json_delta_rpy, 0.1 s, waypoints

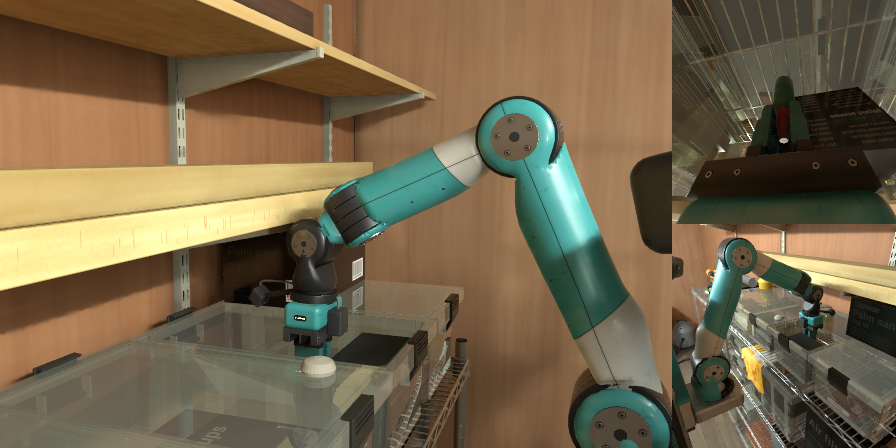R 638 -124 107, 2 1 -100, 0 -100 -1, 17. Camera 295 678 413, 35 -93 -11, -93 -36 0

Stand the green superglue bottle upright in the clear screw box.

{"arm": {"position": {"x": -1.1, "y": -0.7, "z": -4.5}, "rotation": {"roll": -0.2, "pitch": 0.7, "yaw": 0.2}, "grip": 0.00}}
